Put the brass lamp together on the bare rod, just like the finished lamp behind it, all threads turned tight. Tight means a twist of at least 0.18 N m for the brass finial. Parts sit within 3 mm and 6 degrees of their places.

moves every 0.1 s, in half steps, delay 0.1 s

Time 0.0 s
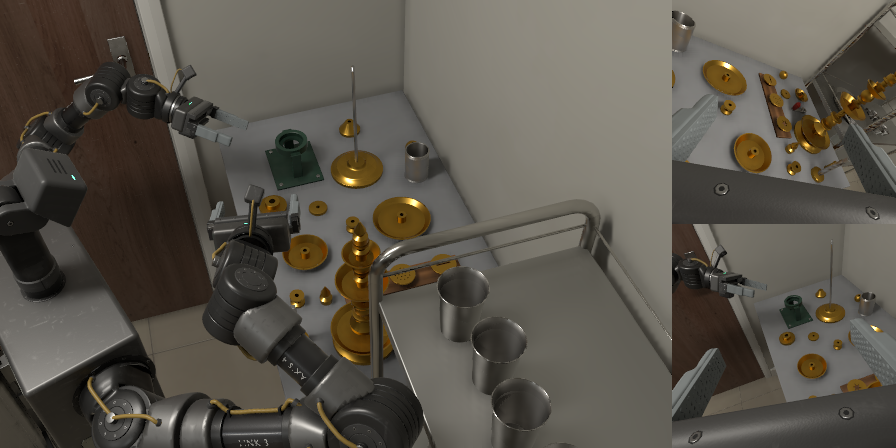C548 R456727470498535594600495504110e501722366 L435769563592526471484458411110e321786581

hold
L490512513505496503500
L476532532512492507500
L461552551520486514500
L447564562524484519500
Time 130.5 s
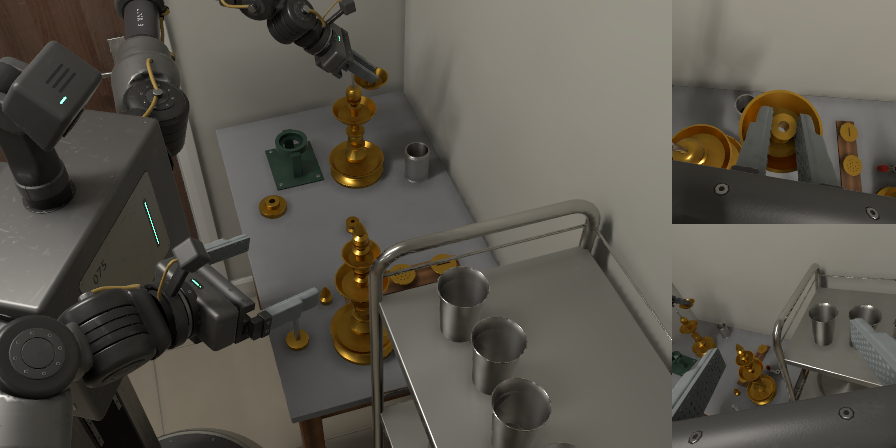C548 R475671390569535564569495428110e426666288 L505745586571569512518499402021e396684584

L458502610500472500500e466500491
L466516589502476501500e477510496
L476526565502482501500
L487532534
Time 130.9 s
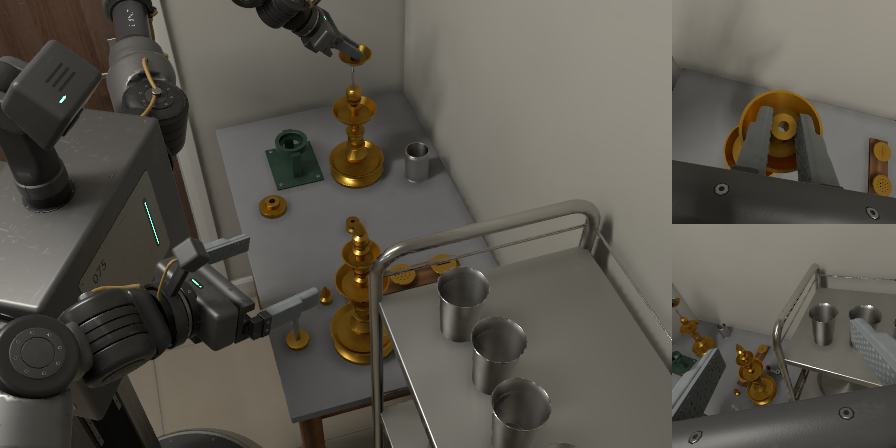C548 R475671390569535564569495428110e426666288 L499748601568570522531500405021e391685583

L495528513
L499518502
L500506500
hold
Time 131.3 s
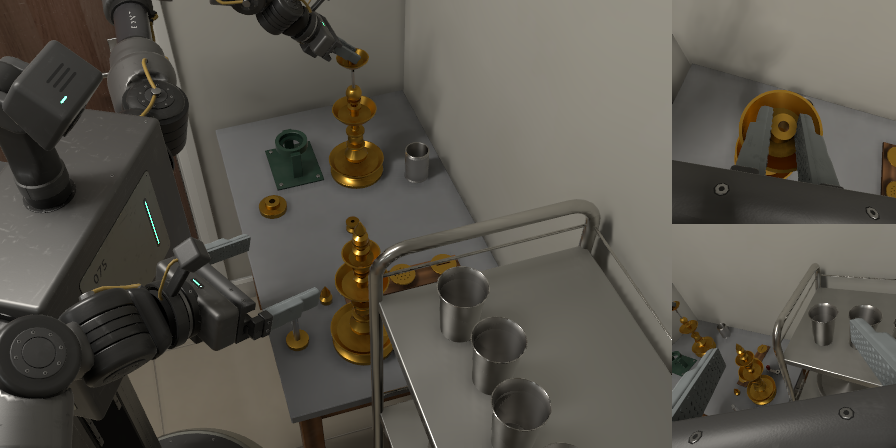C548 R475671390569535564569495428110e426666288 L499752603568570523532500405021e391687583

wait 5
L498504499
L498508499
L500510500
L500510500
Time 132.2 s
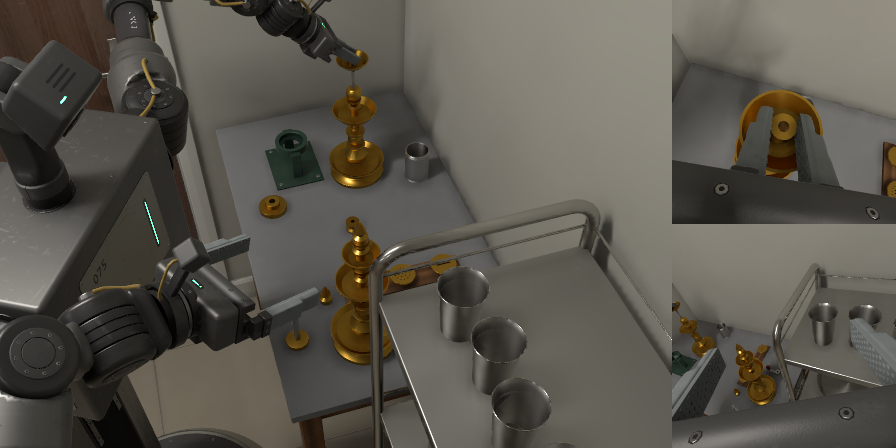C548 R475671390569535564569495428110e426666288 L498753603568570523533500405021e391687583

L501510498
L499508497
L498504499
L498502499
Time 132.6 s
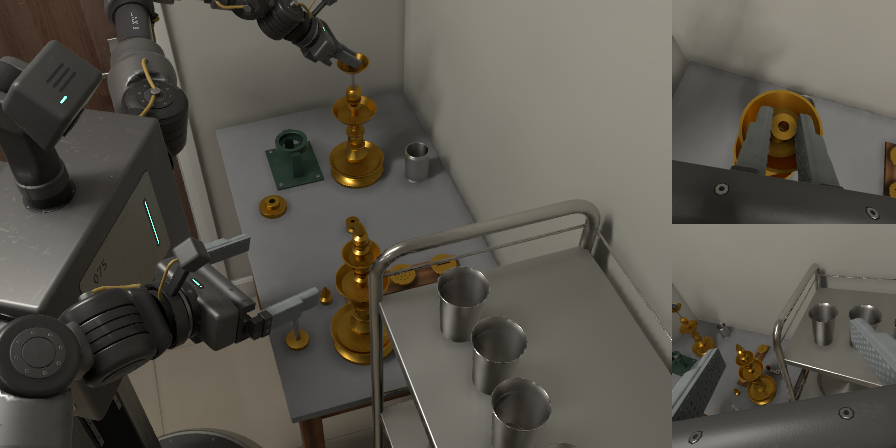C548 R475671390569535564569495428110e426666288 L499755603568570523532500405021e391688584

hold
hold
hold
L498520499
L498542499
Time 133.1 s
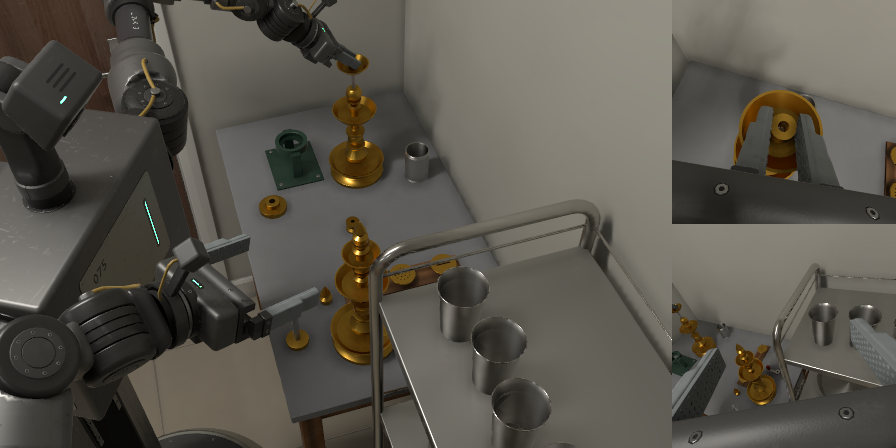C548 R475671390569535564569495428110e426666288 L499756603568569523532500405021e392689584

L500550500
L500546500
L500538500
L498528499500498500513e505520503
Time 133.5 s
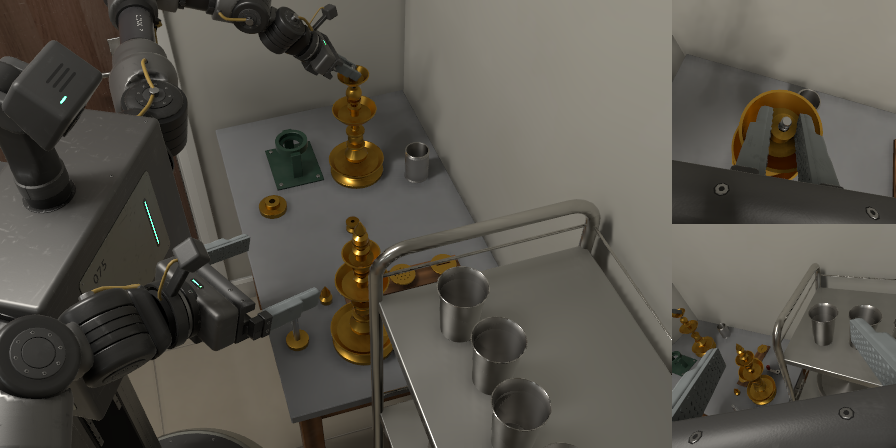C548 R475671390569535564569495428110e426666288 L499766603568570523532500405021e394692584

L498514499e502512501
L499506497
hold
hold
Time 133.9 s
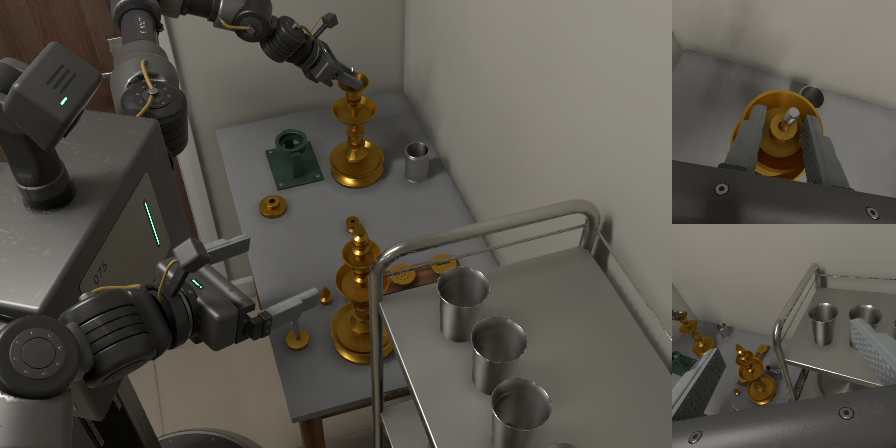C548 R475671390569535564569495428110e426666288 L498768603568569524533500406034e394694585

L500500500
hold
hold
L479478492
L460456481
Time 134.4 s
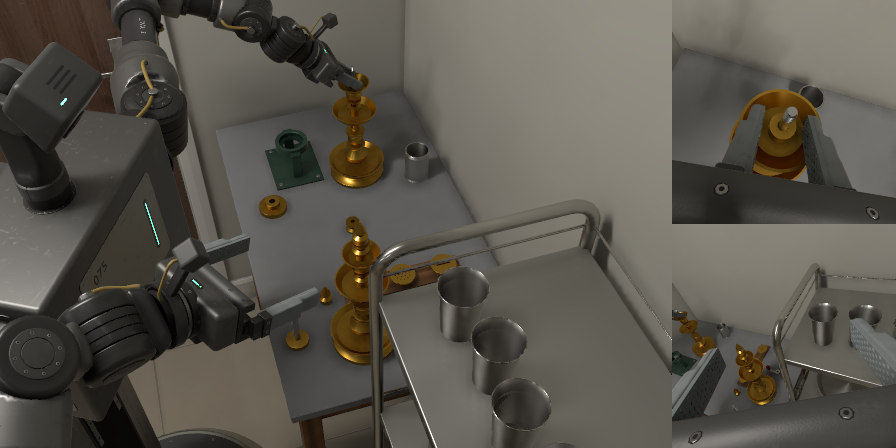C548 R475671390569535564569495428110e426666288 L496766602568570524533500406034e393693584

L454446464
L467454446
L498476425499502502500e497488498
L527500411499502502518
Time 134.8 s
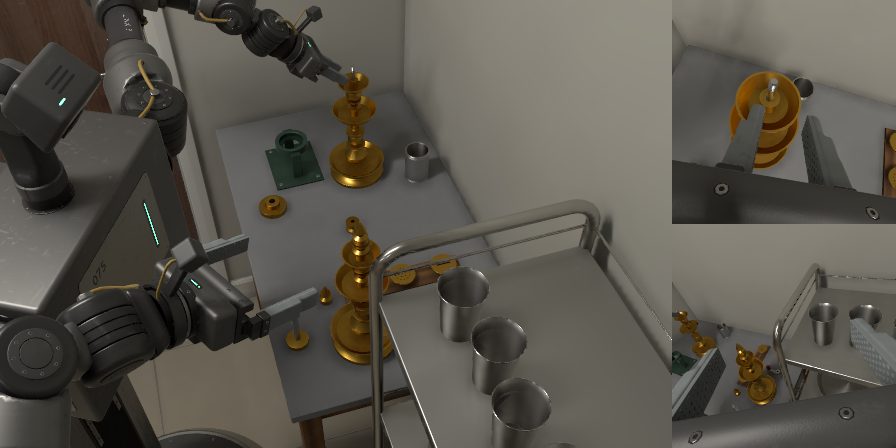C548 R474671390569535564569495428110e426666288 L491758593568570524533500406034e385688582

L547526409499500502500
L550548416
L543566428499498502500
L535578437499498502500
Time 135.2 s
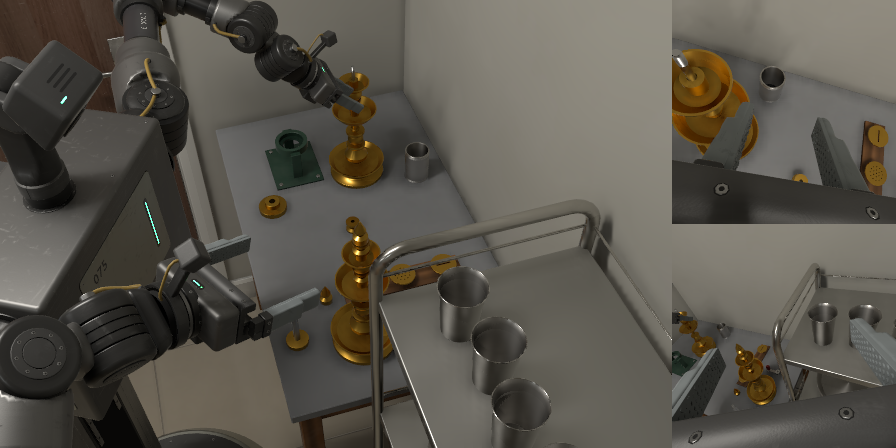C548 R475671390569535564569495428110e426666288 L500767576567570524533500406052e400691586

L524590447499496502500
L516596454499496502500
L507602457499496502500
L496600460
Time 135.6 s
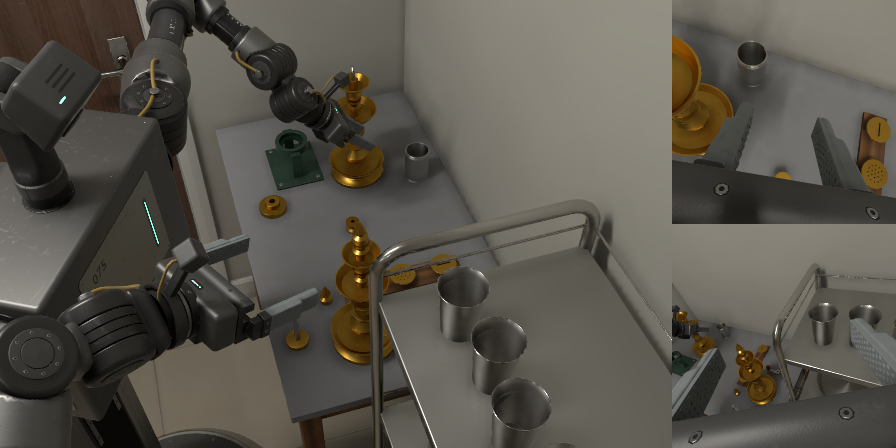C548 R475671390569535564569495428110e426666288 L503788565565572525536500407052e418698588

L481598461499498502500e604526494
L470596461e617532483
L462598461e619554475
L461592463500500500500e600574468
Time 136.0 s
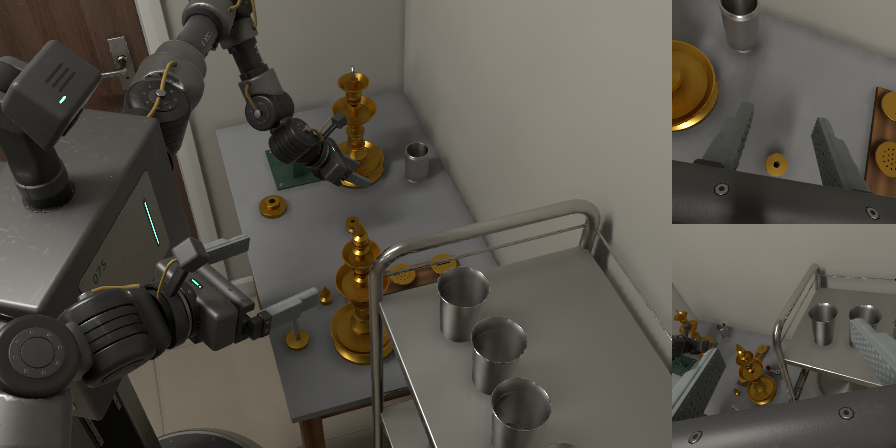C548 R475671390569535564569495428110e426666288 L498806558564572525536500407052e440706584

L464586470e572586468
L468578476500498500500e542584472
L477564484e519570479
L486550489
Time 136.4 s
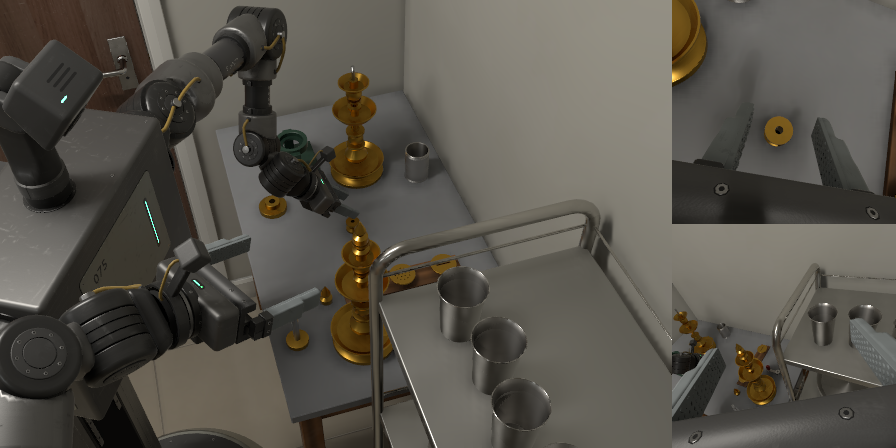C548 R475671390569535564569495428110e426666288 L492822553564573525537500407052e450722578

L494530494
hold
hold
hold
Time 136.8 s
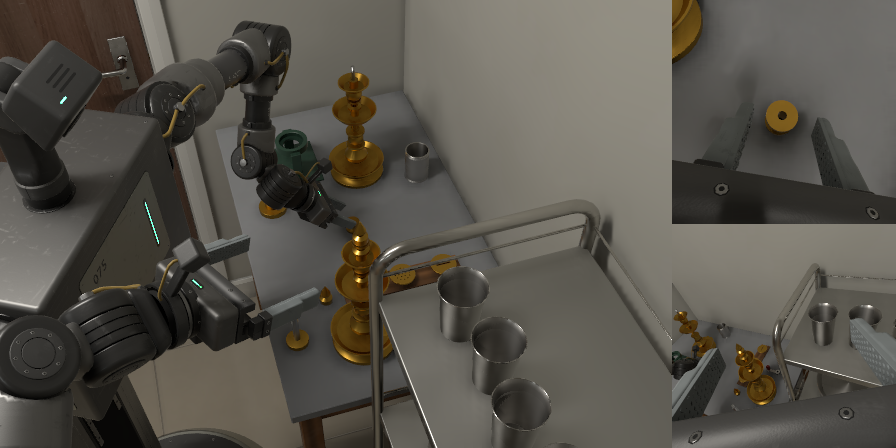C548 R475671390569535564569495428110e426666288 L491826552564572526537500407052e451726577

hold
L507516504
L513532505
L518540506
L515536506
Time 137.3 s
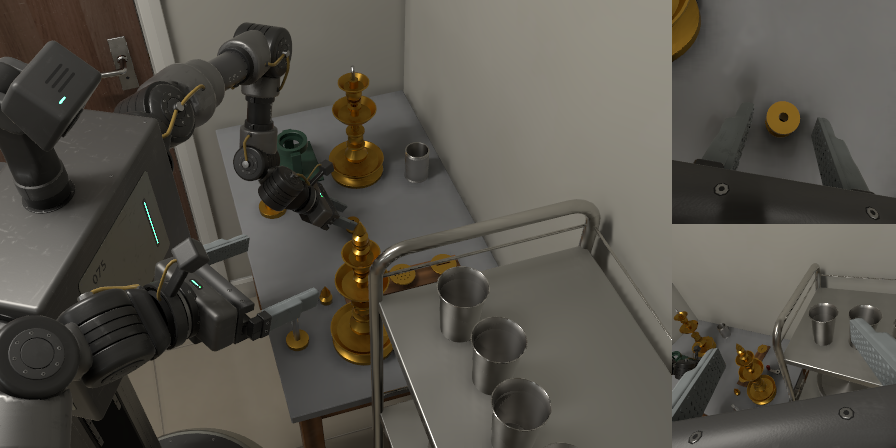C548 R475671390569535564569495428110e426666288 L493831553564572526537500407052e453728575

L510530506
L508522502
L503512502
hold
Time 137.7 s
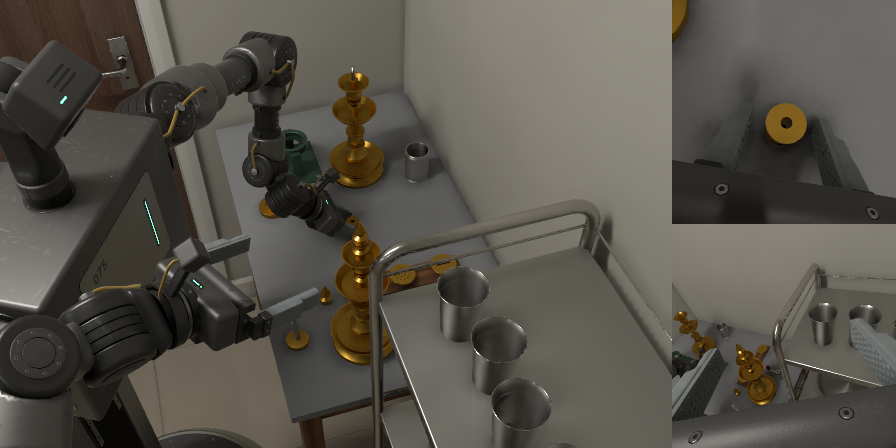C548 R475671390569535564569495428110e426666288 L495835554564572526537500407052e454731574

L500500500
L501500498499500502460
L500498500500500500460
L500498500500500500460
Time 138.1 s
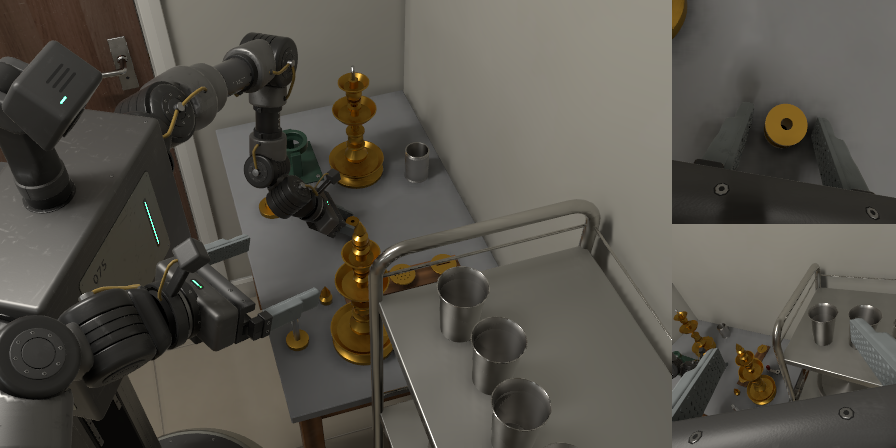C548 R475671390569535564569495428110e426666288 L495835554564573525537500407049e454731574

L498500499500500500460
L500500500500500500466
hold
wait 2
L500474500
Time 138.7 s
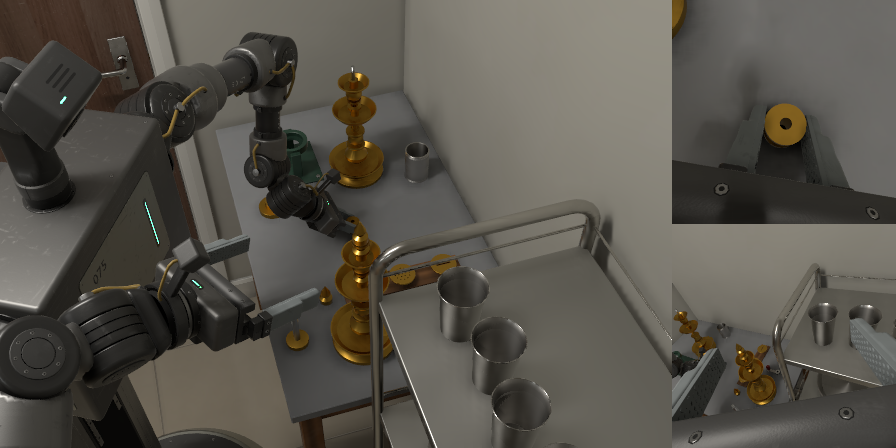C548 R475671390569535564569495428110e426666288 L495835554564573526537500407031e454731574

L501446503
L504416509
L506400517
L510392527
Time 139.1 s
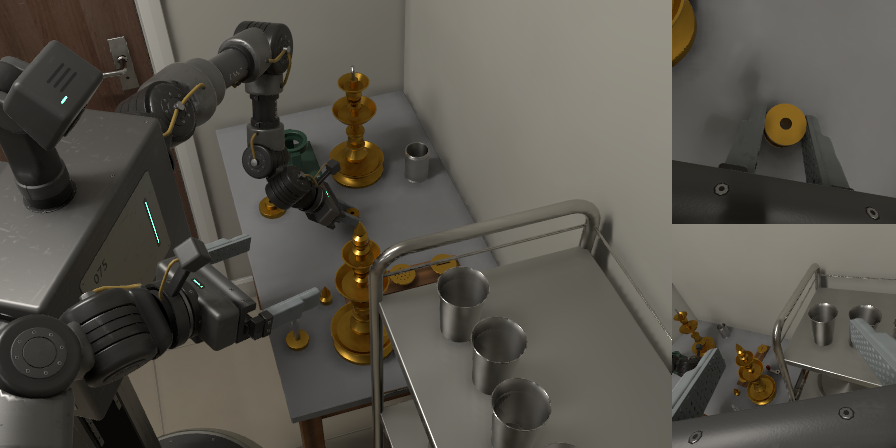C548 R475671390569535564569495428110e426666288 L496824555563573526537500407031e449719580

L512392535498500499500
L513392540498498499500
L514392543500496500500
L514394543500494500500
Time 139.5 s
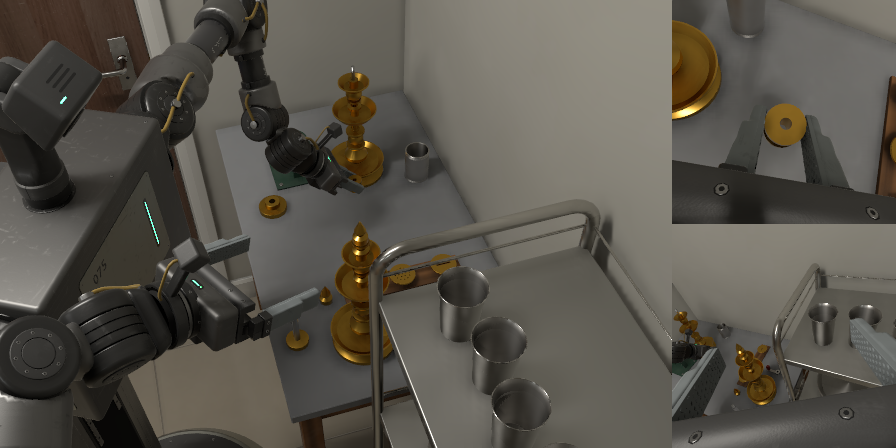C548 R475671390569535564569495428110e426666288 L498800563563573526538500408031e435698586

L514394543500494500500e420424506
L513394545500492500500e426436500
L510394546500490500500
L507396546502488501500
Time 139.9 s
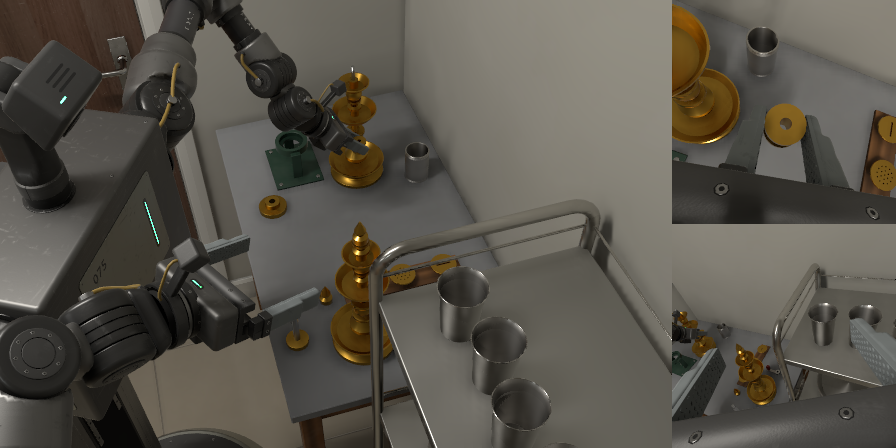C548 R475671390569535564569495428110e426666288 L501781571563573529542499409031e420684586

L507396546502488501500
L508396549502486501500
L505398554500484500500
L500406563500480500500
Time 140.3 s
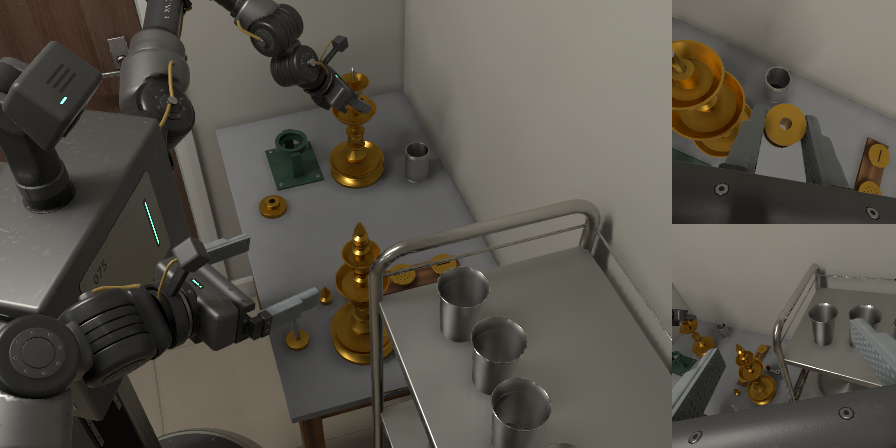C548 R475671390569535564569495428110e426666288 L503760580559573534550500414031e414674584

L494416573500478500500e477466488
L484448581500478500500
L478478585500478500500
L478510568502482501500
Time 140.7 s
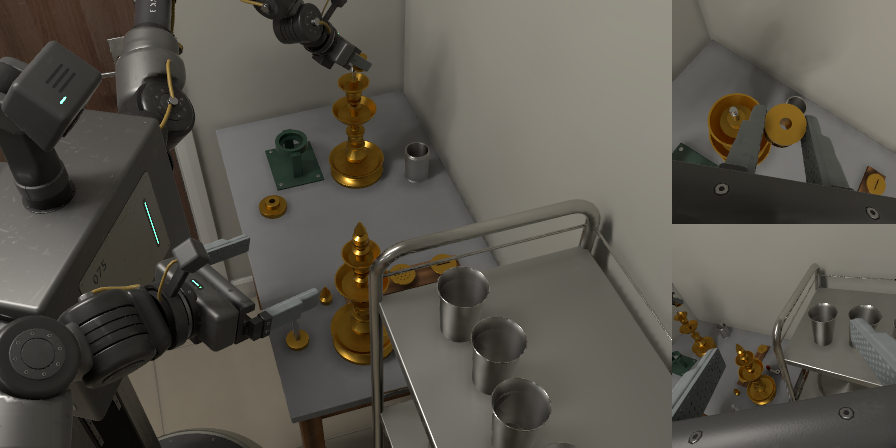C548 R475671390569535564569495428110e426666288 L501746595554573542563499422031e409669582

L484528546502488501500
L490538524
L495536509
L497522501
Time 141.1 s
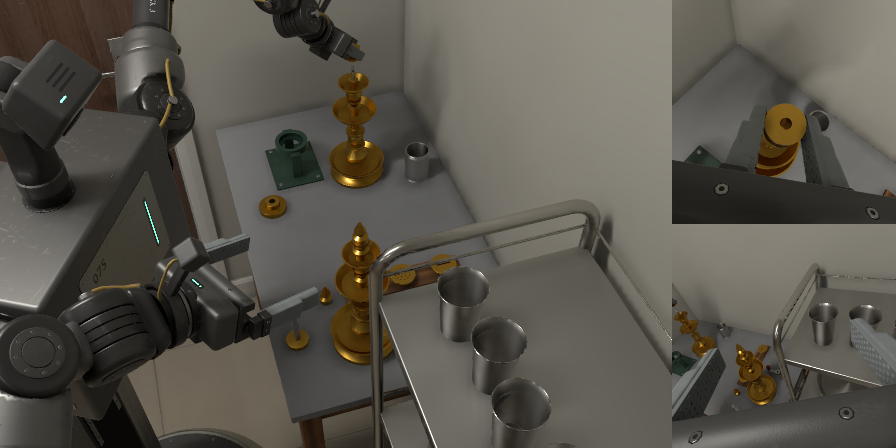C548 R475671390569535564569495428110e426666288 L498752604550573547568500427031e409671583

hold
hold
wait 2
L500500500
hold
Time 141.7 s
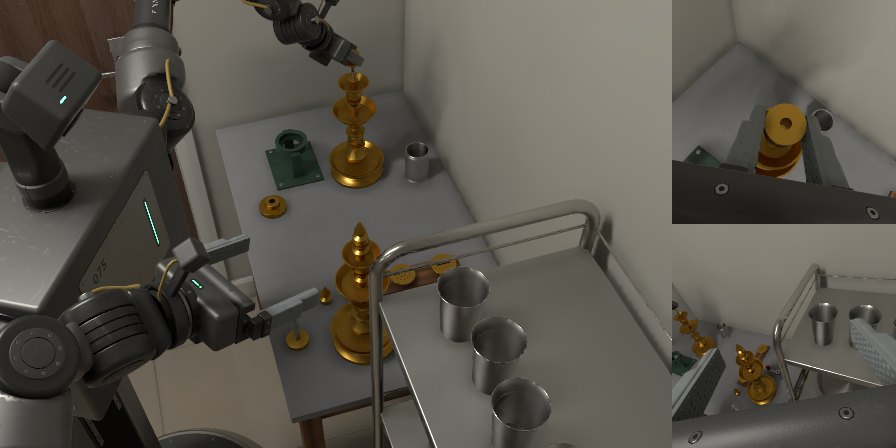C548 R475671390569535564569495428110e426666288 L498754604550573547568500427031e410671583

L501500498
L501504498
L499506497
L498508499
L500508500
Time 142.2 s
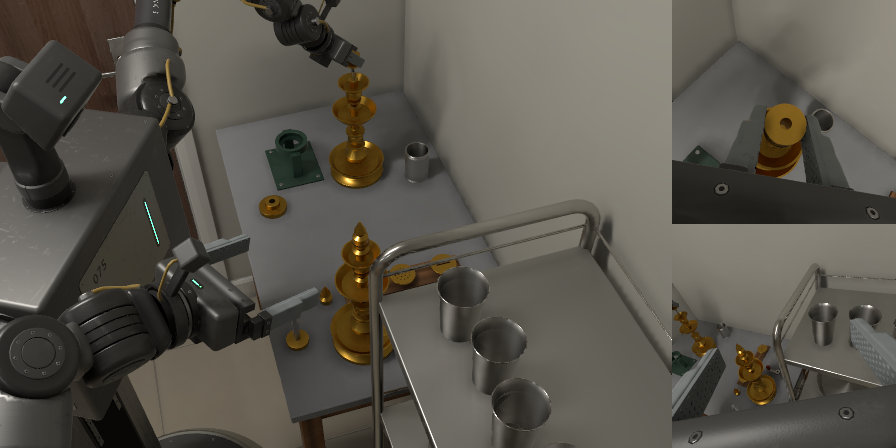C548 R475671390569535564569495428110e426666288 L498755604550573547568500427031e410672583

L500510500
L500508500
L501508498
L498508499
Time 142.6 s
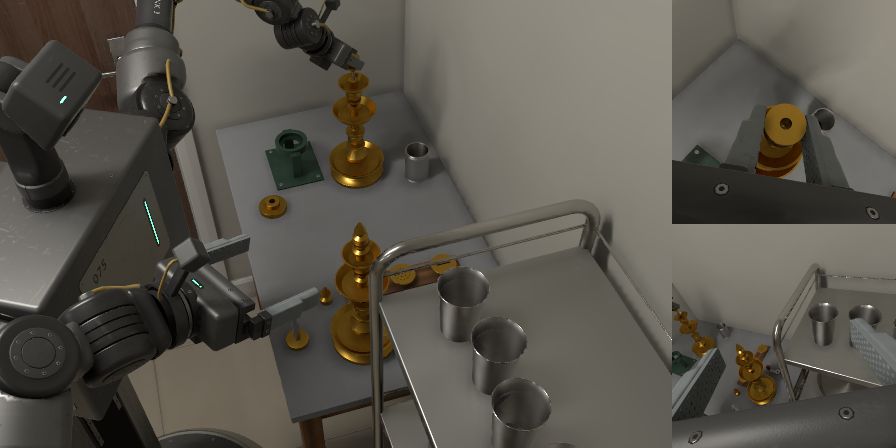C548 R475671390569535564569495428110e426666288 L498757604550573547568500427031e411672583

L498506499
hold
hold
hold
L500516500
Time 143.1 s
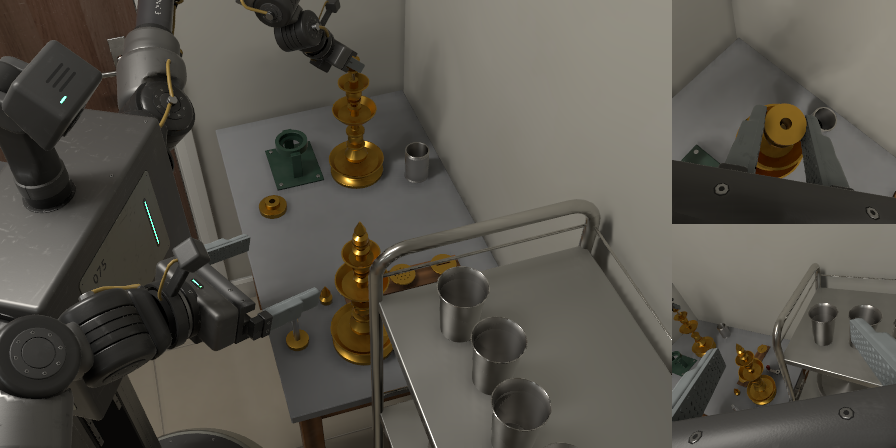C548 R475671390569535564569495428110e426666288 L498758604550573547568500427031e411673584

L500532500
L500536500
L500528500500500500519
L498516499
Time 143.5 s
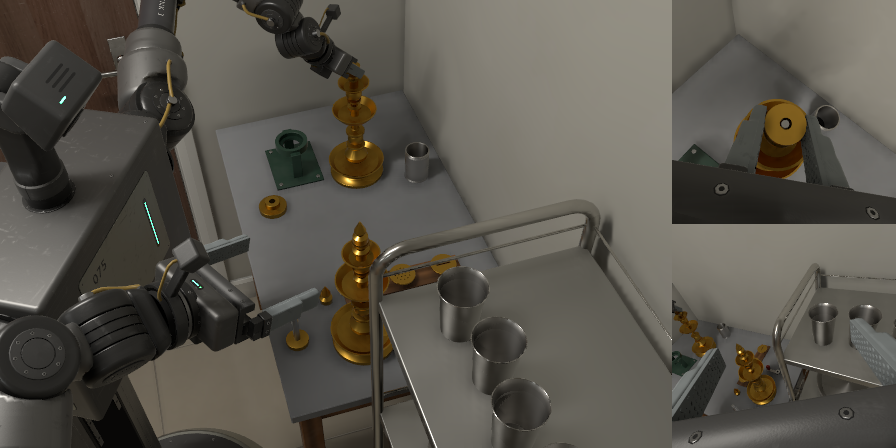C548 R475671390569535564569495428110e426666288 L498764604550573547568500427031e413675584

L498506499
hold
hold
hold
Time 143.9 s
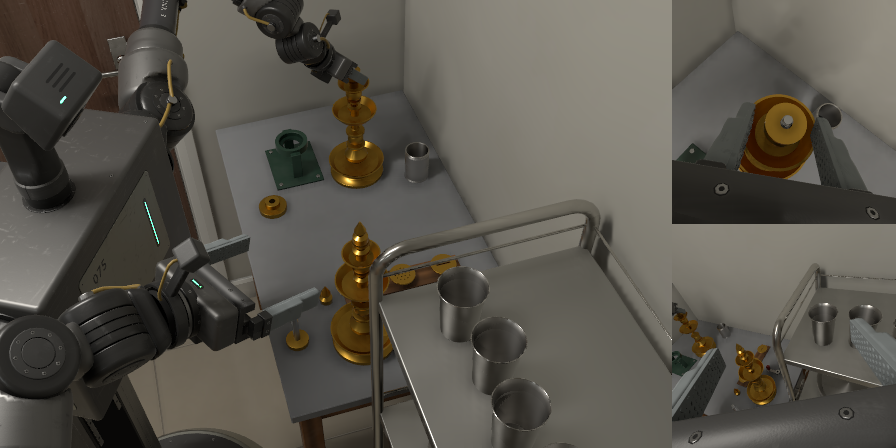C548 R475671390569535564569495428110e426666288 L498765604550573547568500427050e413676584

hold
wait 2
L483476481
L468458460498502499500e462474489
L462468438496510502500e458474489
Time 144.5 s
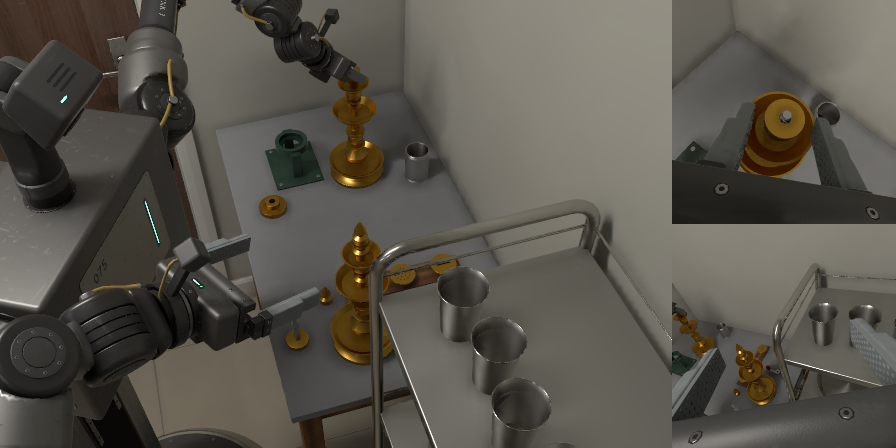C548 R475671390569535564569495428110e426666288 L494760599551573546567500426050e410673584

L467500422493520508500e474488494
L482540413491528511500
L494570408489532514497
L502588410488536516500
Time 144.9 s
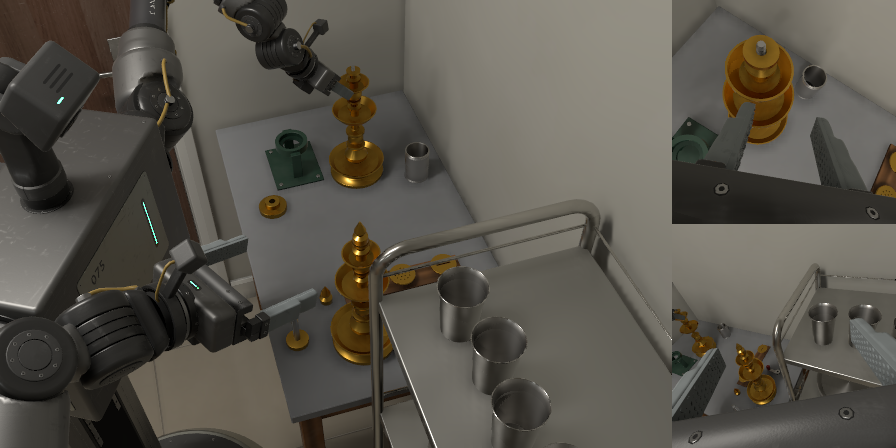C548 R474671390569535564569495428110e426666288 L490766584552578534554500416050e408673584

L503592413489536519500
L502592415491534520500
L499592416491532523500
L498592417490532524500
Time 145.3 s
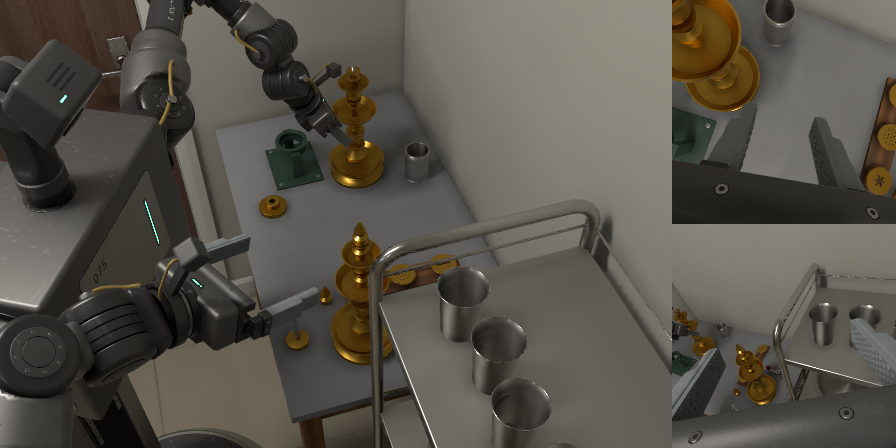C548 R475671390569535564569495428110e426666288 L490787565545588514530500405047e420683586

L496590416491530527500
L491582409492528530500
L487570400494526529500
L481556394497524528500
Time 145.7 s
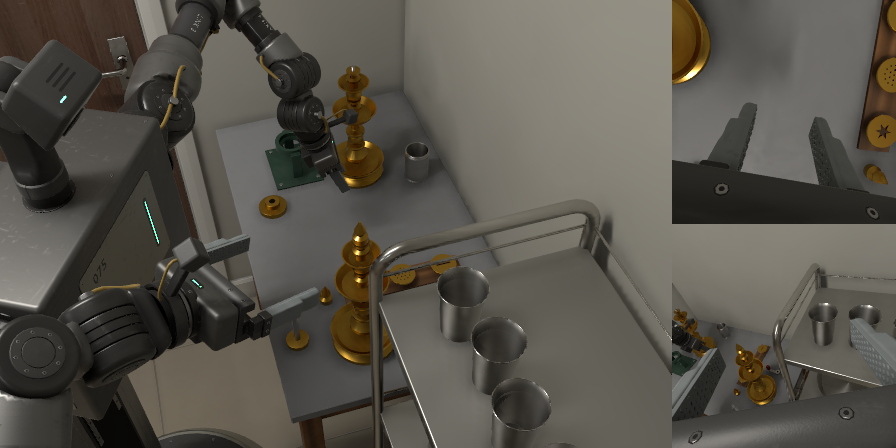C548 R475671390569535564569495428110e426666288 L489802549531595504513500401047e437696585

L478546387498524527500
L477538386497522524500
L477536386499522521500
L475536385501524522500e607584438
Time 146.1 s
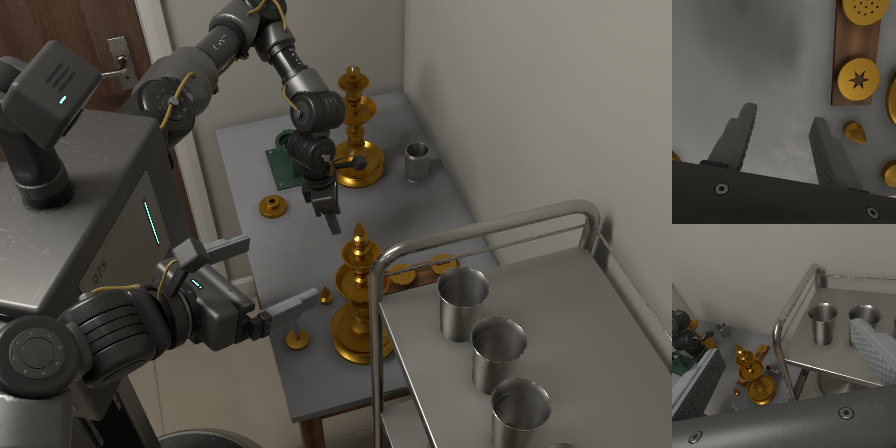C548 R475671390569535564569495428110e426666288 L483811523513599499495500400047e455713579

L477538389502524520500
L480540400501520517500
L480542416502516513500
L484542441501512510500
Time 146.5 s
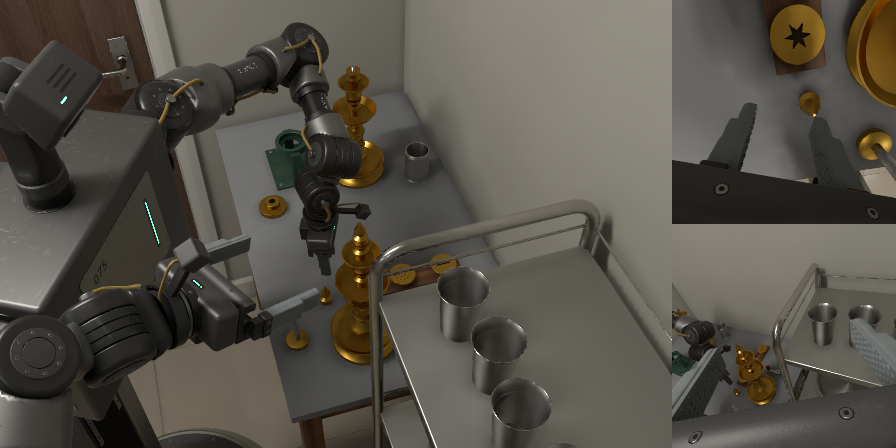C548 R475671390569535564569495428110e426666288 L479818506503600499483500401047e473728564

L490536466
L495522488501502503500
L498508496
hold
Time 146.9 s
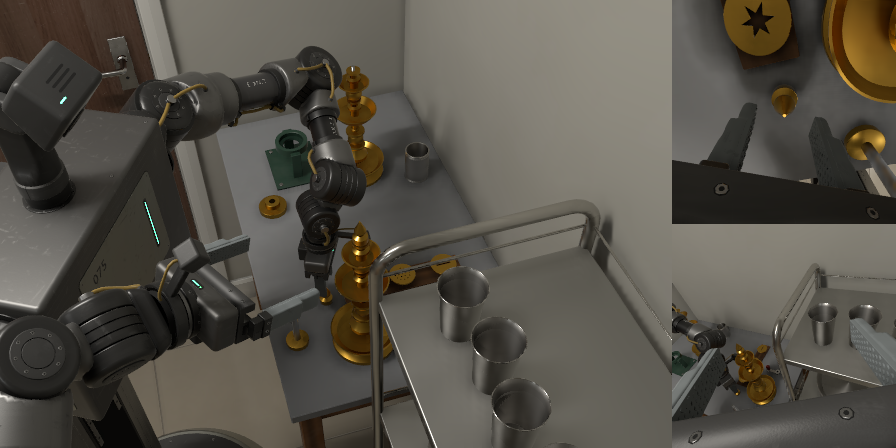C548 R475671390569535564569495428110e426666288 L478823502500600500480500402047e476733559

L500500500
hold
L500512500
L500534500
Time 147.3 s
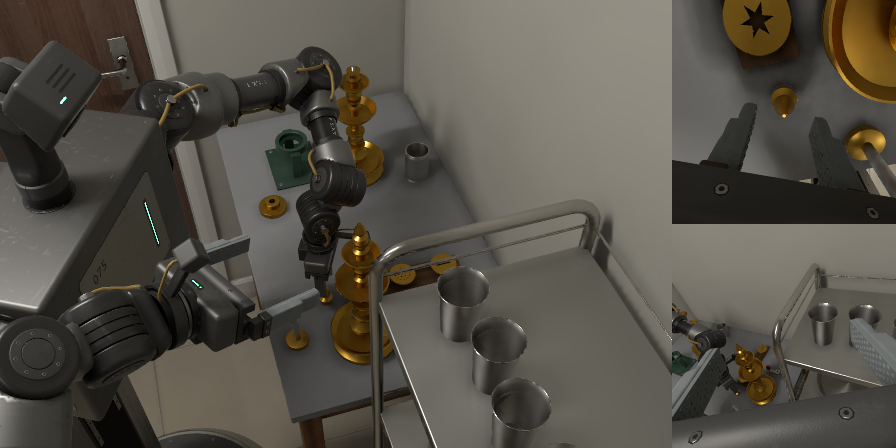C548 R475671390569535564569495428110e426666288 L478825502500600500480500402047e475733559

L500550500
L500554500
L500546500
L500536500
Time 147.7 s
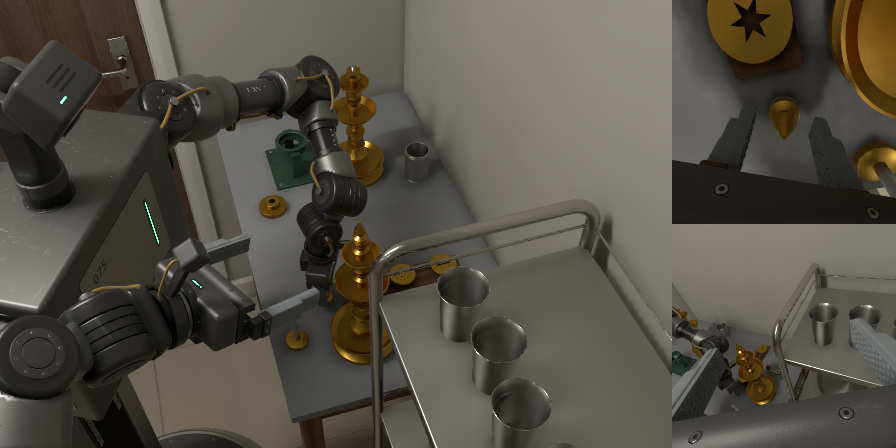C548 R475671390569535564569495428110e426666288 L478834502500600500480500402047e474738558

L500524500
hold
hold
hold
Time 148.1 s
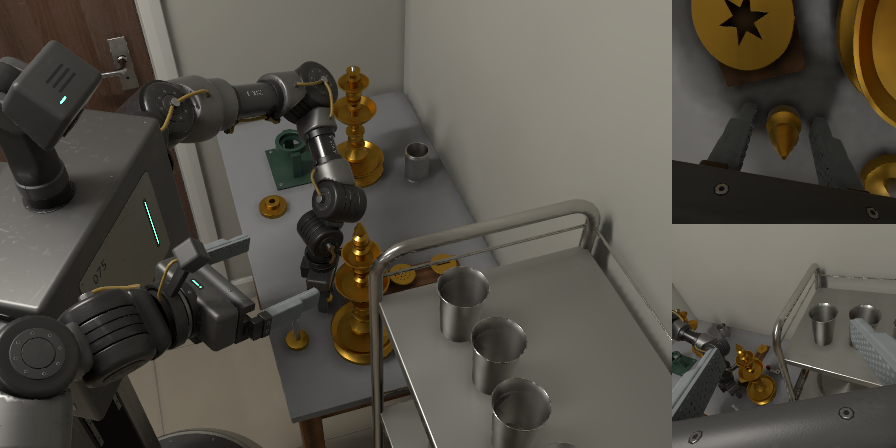C548 R475671390569535564569495428110e426666288 L478837502500600500480500402047e473740557

L499500502500500500460
L499500502500500500460
L500500500500500500460
L500500500500500500460
L500500500500500500469
hold
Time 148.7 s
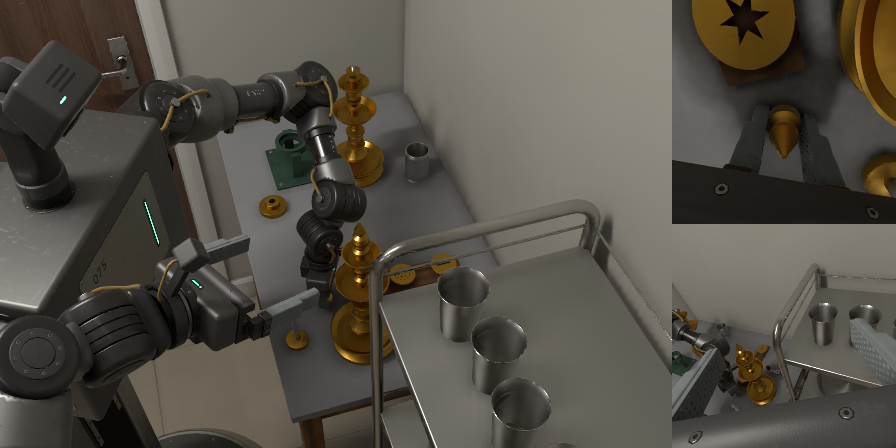C548 R475671390569535564569495428110e426666288 L478837502500600500480500402027e473740557

hold
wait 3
L499472502
L499444509
L496424530500496500500
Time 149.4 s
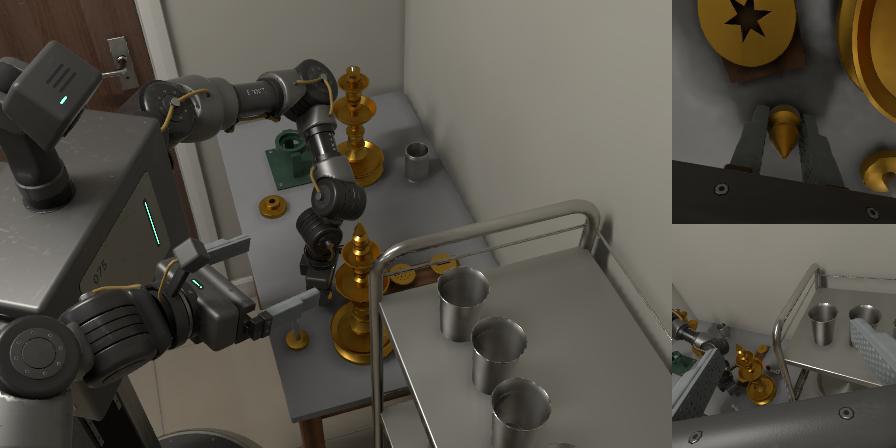C548 R475671390569535564569495428110e426666288 L478832503500600500480500402027e473737559

L490418557500490500500
L485420580500486500500
L483432592500484500500
L483438599500482500500
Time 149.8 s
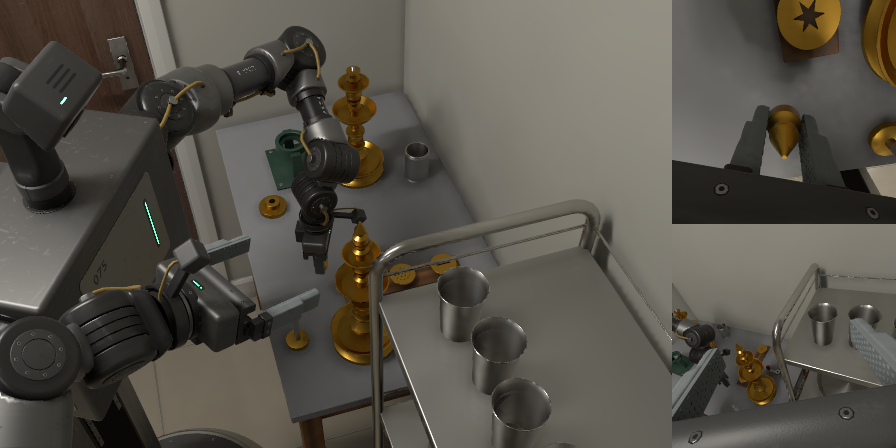C548 R475671390569535564569495428110e426666288 L476817517500600500488500401027e464722571

L485440600500482500500
L485440600500482500500
L485440600500482500500
L487438601500480500500
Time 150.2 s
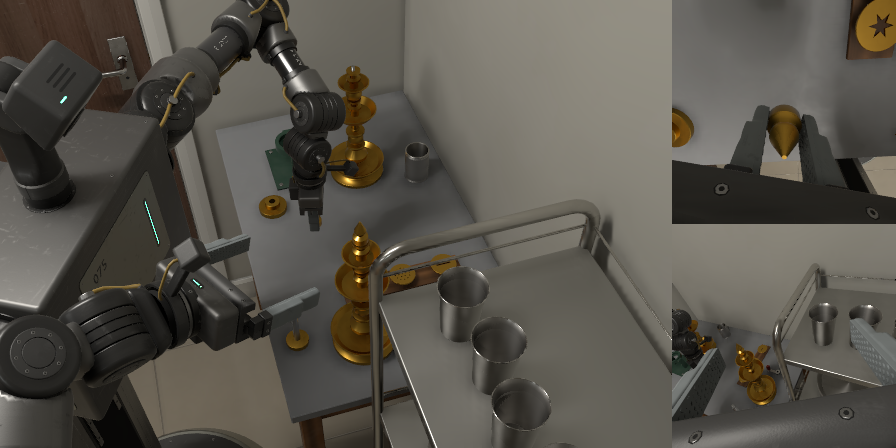C548 R475671390569535564569495428110e426666288 L473803539500600500503500400027e446704583

L489436598500478500500
L491432594500478500500e416436513
L493426591500478500500
L496420586500476500500
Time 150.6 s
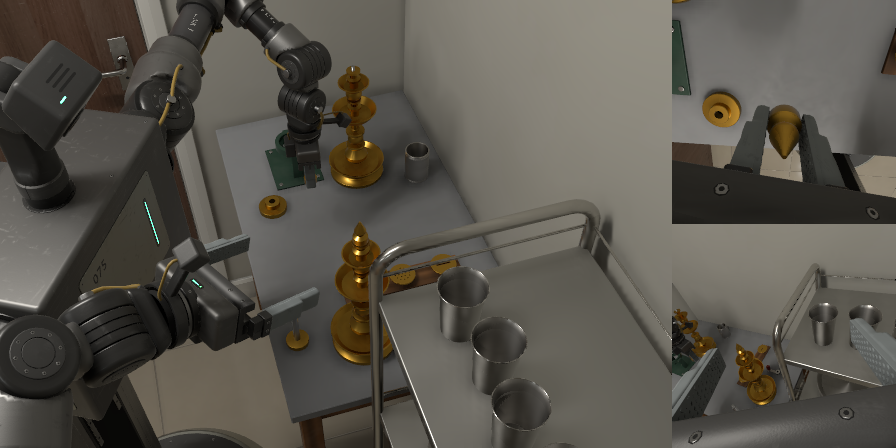C548 R475671390569535564569495428110e426666288 L471791556501600499516499401027e429690586

L499414581502474501500
L504410572502472501500
L510404566500470500500e466450491
L515402560500470500500e483434485
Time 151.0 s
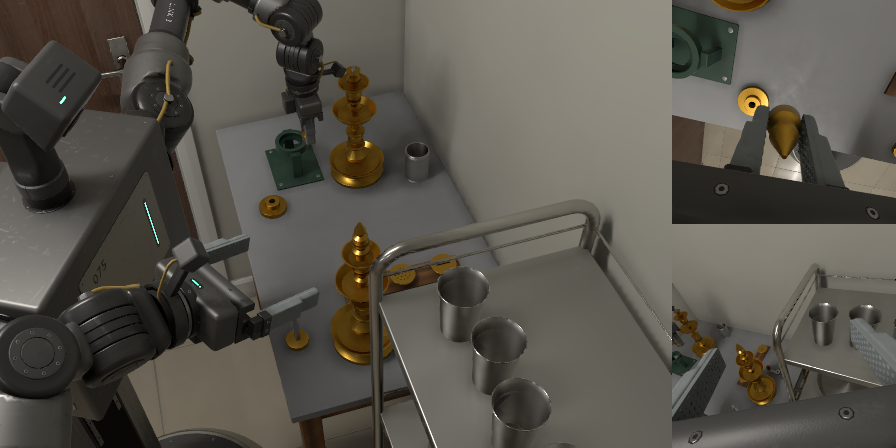C548 R475671390569535564569495428110e426666288 L472774571501600500535499406027e418681586

L519400558500468500500e499418478
L528402554500466500500e514414473
L538404557500464500500e530416469
L551424563502464501500e550434471
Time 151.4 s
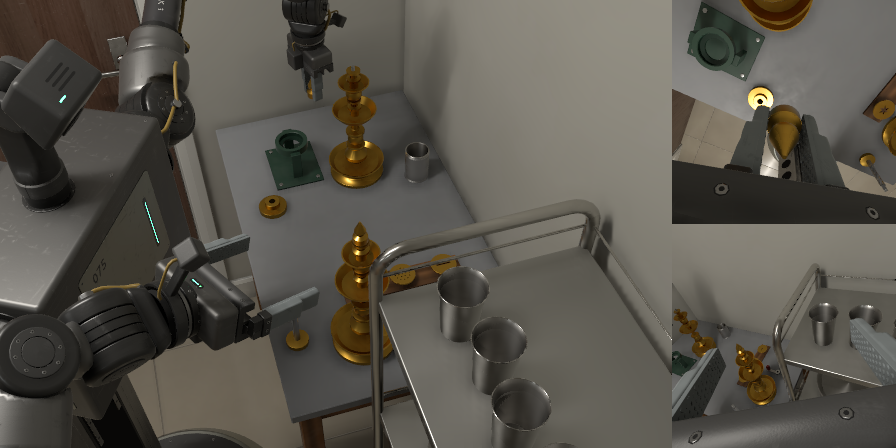C548 R475671390569535564569495428110e426666288 L477754582500600499556499417027e420664581

L561444569502462501500e564458478
L571476577500460500500e579494489
L571502577501464498500e584512492
L558524562501472498500e576520494
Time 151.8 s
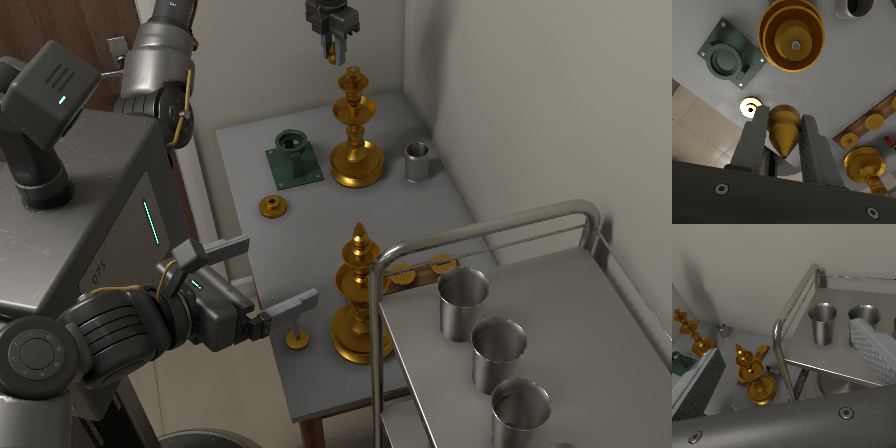C548 R475671390569535563569495428110e426666288 L493748598500600499577499436027e435660577

L541534545503480499500e558522497
L521538524
L507534509
L499522502
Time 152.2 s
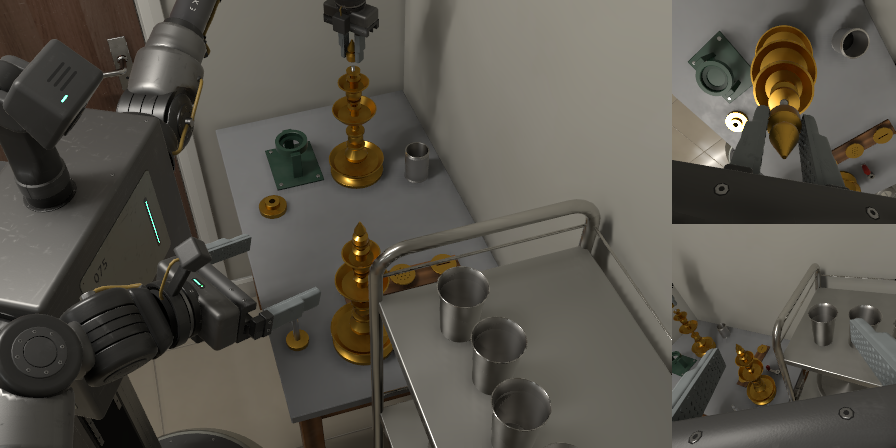C548 R475671390569535564569495428110e426666288 L497754603500600500581500441027e443665577

L497508501500500500500
hold
hold
hold
hold
